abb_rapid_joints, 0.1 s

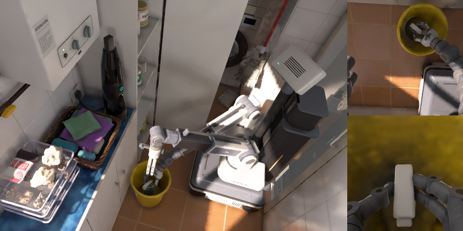R joints -42 64 218 21 -26 61, 568 349 248, 37 54 -75, 83 -56 0, 18, tips 0 -19 145, 12 16 146, -12 15 146. L joints 27 116 173 0 -115 63, 527 416 718, 0 0 -100, 0 -100 0, 126, tips 0 75 145, 12 -74 147, -12 -74 147. Torso joints 198. Camera 393 1071 1926, 7 -63 -77, -96 -25 11
T_ROB_R: MoveAbsJ [-42.1,64.5,217.9,20.8,-25.6,60.5], vmax, fine, tool0;
T_ROB_R: g_MoveTo 18.0;
T_ROB_R: Set_thumb [0.0,-19.2,145.1];
T_ROB_R: Set_index [11.5,16.4,145.8];
T_ROB_R: Set_middle [-11.5,15.5,146.1];
T_ROB_L: MoveAbsJ [27.2,115.6,172.8,0.0,-115.3,62.8], vmax, fine, tool0;
T_ROB_L: g_MoveTo 126.1;
T_ROB_L: Set_thumb [0.0,75.2,145.4];
T_ROB_L: Set_index [11.5,-74.1,146.5];
T_ROB_L: Set_middle [-11.5,-74.1,146.5];
Set_torso [198.0];

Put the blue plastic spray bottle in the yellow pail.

T_ROB_R: MoveAbsJ [-42.1,64.6,217.3,20.8,-25.7,60.6], vmax, fine, tool0;
T_ROB_R: g_MoveTo 3.5;
T_ROB_R: Set_thumb [0.0,5.7,133.2];
T_ROB_R: Set_index [11.5,-1.9,138.6];
T_ROB_R: Set_middle [-11.5,-3.0,138.1];
T_ROB_L: MoveAbsJ [27.2,115.5,172.2,0.0,-115.2,62.8], vmax, fine, tool0;
